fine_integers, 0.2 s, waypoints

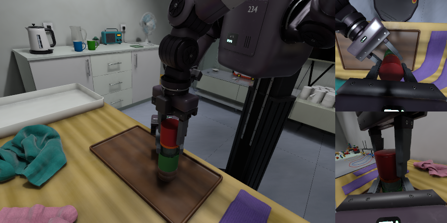R 448 182 108, 34 93 -14, 94 -34 0, 49. L 446 177 151, 0 0 -100, -39 92 0, 57. Base. Camera 622 545 427, -36 -81 -46, -93 37 7
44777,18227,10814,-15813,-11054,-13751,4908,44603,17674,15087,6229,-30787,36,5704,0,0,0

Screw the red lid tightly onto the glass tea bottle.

44772,18291,10843,-15838,-11030,-13752,3586,44620,17701,15088,6318,-30766,53,6321,-80,5,-2
